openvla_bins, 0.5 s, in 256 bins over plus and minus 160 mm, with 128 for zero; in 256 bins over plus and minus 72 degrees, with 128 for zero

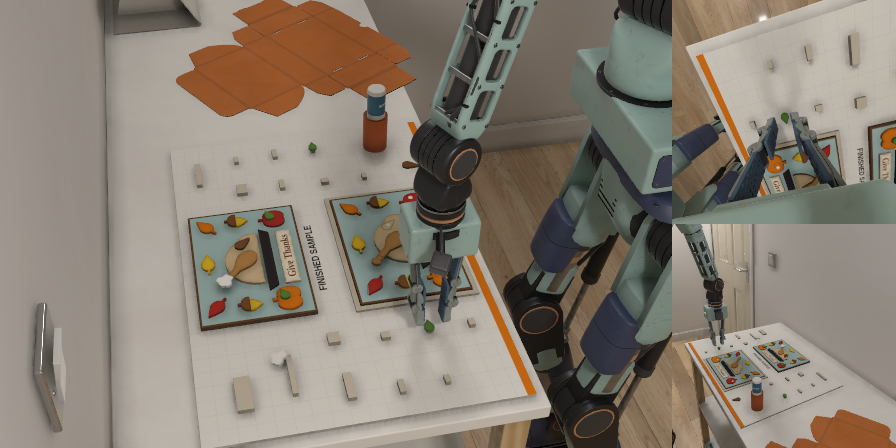R 137 120 1317, 1 75 66, -98 13 -14, 25. Base. Camera 1018, -1 -75 -66

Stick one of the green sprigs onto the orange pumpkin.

128 140 137 128 129 129 47 128 128 128
